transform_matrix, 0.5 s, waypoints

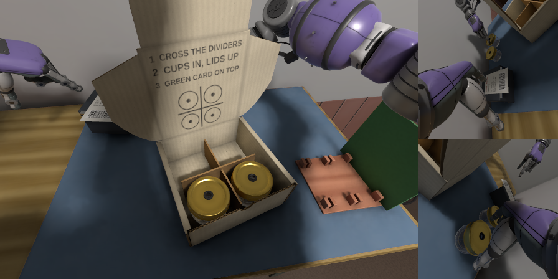R 632 -114 82, 35 10 -93, -26 97 0, 69, tips 15 -10 123, 15 104 124, 6 44 74, -10 41 66. L 529 275 167, 36 15 -92, -40 91 0, 68, tips 15 10 124, 15 -103 125, 6 -43 74, -10 -40 66. Base. Camera 161 -10 396, 66 -9 -75, -13 -99 0
right matrix: -0.901 -0.261 0.347 0.632 -0.243 0.965 0.096 -0.114 -0.360 0.002 -0.933 0.082; gripper: 0.069; thumb: 0.015 -0.010 0.123; index: 0.015 0.104 0.124; middle: 0.006 0.044 0.074; ring: -0.010 0.041 0.066
left matrix: -0.842 -0.404 0.358 0.529 -0.373 0.915 0.155 0.275 -0.390 -0.003 -0.921 0.167; gripper: 0.068; thumb: 0.015 0.010 0.124; index: 0.015 -0.103 0.125; middle: 0.006 -0.043 0.074; ring: -0.010 -0.040 0.066
base: 0.000 0.000 0.000

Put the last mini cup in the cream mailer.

right matrix: -0.901 -0.260 0.348 0.632 -0.242 0.966 0.095 -0.114 -0.360 0.002 -0.933 0.065; gripper: 0.049; thumb: 0.015 0.002 0.124; index: 0.015 0.089 0.125; ring: -0.010 0.040 0.065
left thumb: 0.015 0.011 0.124; index: 0.015 -0.104 0.125; middle: 0.006 -0.044 0.074; ring: -0.010 -0.040 0.065
